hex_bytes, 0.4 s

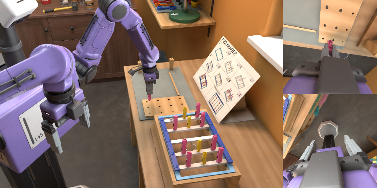R -191 486 477, 0 100 0, -51 0 -86, 94. L 22 794 1075, 0 100 0, 14 0 -99, 13. Base. Camera 910, -1 60 80, 100 2 0

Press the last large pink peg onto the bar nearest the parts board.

800800800800800800000925C48601800800800FFF800800800
